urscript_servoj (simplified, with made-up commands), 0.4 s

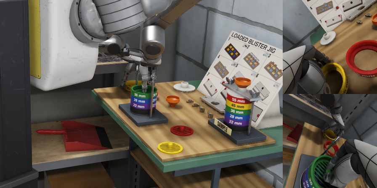R joints 103 27 -114 106 -137 35 -88, 522 63 117, 0 1 -100, 74 67 1, 1, tips 17 38 134, 17 62 136, 7 49 68, -11 46 60. L joints 34 45 -43 92 42 -53 22, 704 274 38, 0 0 -100, -92 39 0, 104, tips 9 9 133, 24 -110 136, 6 -112 135, -11 -112 131. Torso joints 820. Base. Camera -668 -1013 685, 69 63 -34, 69 -72 6
right: servoj([1.8037, 0.4636, -1.9845, 1.8533, -2.3993, 0.6173, -1.5303])
right: rq_move(252)
right: set_thumb([0.017, 0.038, 0.134])
right: set_index([0.017, 0.062, 0.136])
right: set_middle([0.007, 0.049, 0.068])
right: set_ring([-0.011, 0.046, 0.060])
left: servoj([0.5889, 0.7868, -0.7509, 1.6097, 0.7406, -0.9317, 0.3757])
left: rq_move(0)
left: set_thumb([0.009, 0.009, 0.133])
left: set_index([0.024, -0.110, 0.136])
left: set_middle([0.006, -0.112, 0.135])
left: set_ring([-0.011, -0.112, 0.131])
set_torso([0.820])
set_base([0.000, 0.000, 0.0000])

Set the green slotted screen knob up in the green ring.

right: servoj([1.8038, 0.4608, -1.9887, 1.8485, -2.3959, 0.6128, -1.5340])
right: rq_move(254)
right: set_thumb([0.016, 0.039, 0.134])
right: set_index([0.017, 0.063, 0.136])
left: servoj([0.5894, 0.7861, -0.7514, 1.6079, 0.7408, -0.9313, 0.3752])
left: rq_move(27)
left: set_thumb([0.010, 0.002, 0.134])
left: set_index([0.024, -0.107, 0.136])
left: set_middle([0.006, -0.107, 0.135])
left: set_ring([-0.011, -0.107, 0.131])
